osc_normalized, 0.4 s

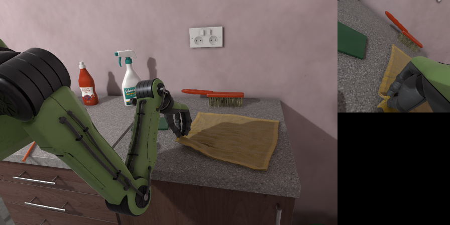R 491 -240 919, 1 -14 -99, 99 -13 3, 0, tips 13 36 125, 21 50 125, 4 50 127, -13 47 122. Camera -194 -576 1361, 79 43 -43, 43 -90 -9

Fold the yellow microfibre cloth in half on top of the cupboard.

[0.361, 0.022, 0.335, 0.048, -0.002, -0.022, 1.00, 0.000, 0.000, 0.000, 0.000, 0.000, 0.000, 0.000, 0.000, 0.000, 0.000, 0.000, 0.000]
